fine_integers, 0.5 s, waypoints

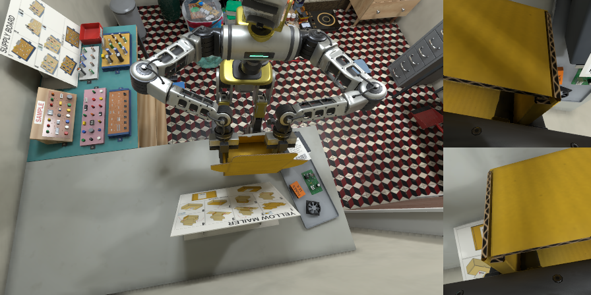R 489 -134 140, 53 3 -85, -6 100 0, 9. L 482 86 141, 53 4 -85, -6 100 0, 9. Base. Camera 703 -165 935, -32 3 -95, 0 100 3
48858,-13409,14009,-816,25793,195,925,48174,8616,14132,-824,25774,284,923,0,0,0

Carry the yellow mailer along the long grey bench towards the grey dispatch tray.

48917,-13342,14001,-844,25708,177,787,48115,8706,14129,-817,25851,297,763,-2,0,-1674
